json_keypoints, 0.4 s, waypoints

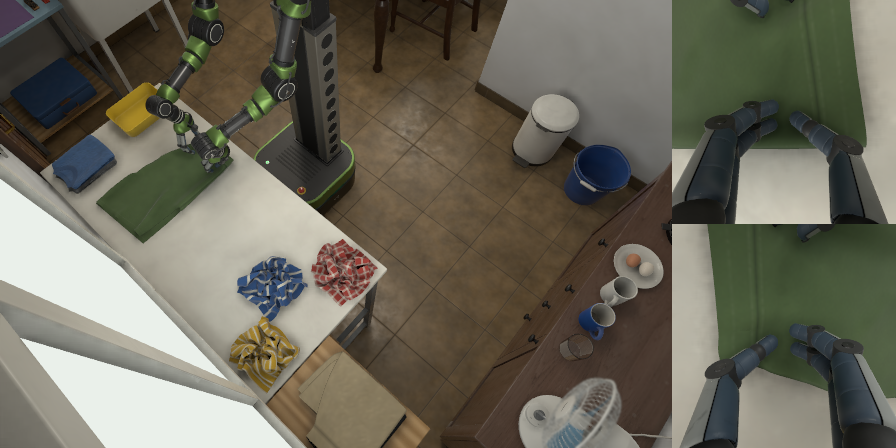R 502 -64 270, 22 35 -91, 94 17 29, 12, tips 0 -15 146, 12 15 147, -12 14 147. L 501 65 269, 22 -35 -91, -94 16 -29, 12, tips 0 15 146, 12 -14 147, -12 -15 147. Base. Camera 851 1135 1827, -29 -31 -91, -68 73 -3
{"right": {"points": [476.0, -106.0, 379.3, 487.1, -66.6, 265.4, 517.7, -61.1, 274.9], "thumb": [0.0, -15.3, 145.7], "index": [11.5, 14.5, 146.7], "middle": [-11.5, 14.1, 146.6]}, "left": {"points": [474.9, 107.1, 378.6, 486.2, 67.6, 264.7, 516.8, 62.3, 274.2], "thumb": [0.0, 15.1, 145.6], "index": [11.5, -14.5, 146.7], "middle": [-11.5, -14.5, 146.5]}, "base": [0.0, 0.0, 0.000]}

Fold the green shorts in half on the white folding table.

{"right": {"points": [475.9, -105.8, 378.6, 487.1, -66.3, 264.7, 517.7, -60.8, 274.2], "thumb": [0.0, -15.5, 145.0], "index": [11.5, 14.4, 146.7], "middle": [-11.5, 14.7, 146.8]}, "left": {"points": [476.2, 106.1, 376.2, 487.3, 66.6, 262.2, 518.4, 61.2, 271.9], "thumb": [0.0, 15.3, 145.6], "index": [11.5, -15.1, 146.6], "middle": [-11.5, -14.4, 146.6]}, "base": [0.0, -0.1, 0.000]}
